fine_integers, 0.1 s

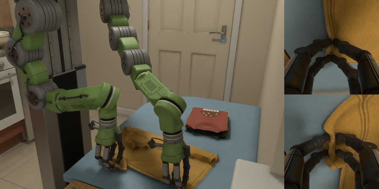R 345 -182 16, 0 0 -100, 0 100 0, 10, tips 18 -11 147, 18 15 146, -18 15 146, -18 -15 146. L 594 -150 20, 15 0 -99, 0 100 0, 0, tips 18 8 147, 18 -7 148, -18 -5 147, -18 4 147. Base. Camera 861 -765 574, -51 78 -36, 84 55 0
34498,-18151,1613,68,31368,-10,968,1797,-1054,14674,1842,1514,14623,-1842,1481,14634,-1842,-1450,14614,59438,-14975,1953,-35,29880,-31,0,1830,805,14724,1842,-678,14804,-1842,-518,14713,-1842,403,14748,0,0,0

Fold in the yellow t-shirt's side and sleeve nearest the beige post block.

34413,-17973,1448,65,31397,6,169,1798,-641,14589,1842,1114,14623,-1842,1082,14634,-1842,-1050,14615,59424,-14920,1761,-25,29876,-18,0,1825,-2103,12950,1842,3337,11915,-1842,3340,11950,-1842,-3516,11891,-8,0,0
